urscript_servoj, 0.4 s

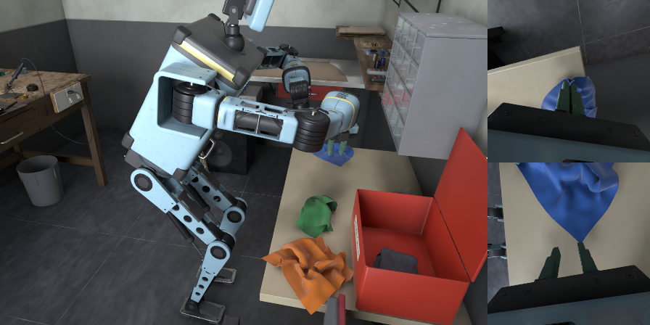R joints 113 5 -89 80 -93 80 -36, 500 72 64, -6 16 -98, 94 35 0, 34. L joints 111 64 -101 139 59 -71 53, 386 223 32, 23 -12 -96, 47 88 0, 2. Torso joints 339. Base. Camera 430 -1146 672, -19 85 -49, 97 22 0
servoj([1.9729, 0.0867, -1.5553, 1.3997, -1.6202, 1.4046, -0.6259]) # right
rq_move(176) # right
servoj([1.9330, 1.1119, -1.7562, 2.4319, 1.0251, -1.2386, 0.9183]) # left
rq_move(251) # left
set_torso([0.339])
set_base([0.000, 0.000, 0.0000])

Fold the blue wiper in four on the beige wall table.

servoj([1.9282, -0.0168, -1.5703, 1.2285, -1.6514, 1.3530, -0.5793]) # right
rq_move(253) # left
set_base([0.000, 0.000, -0.0002])
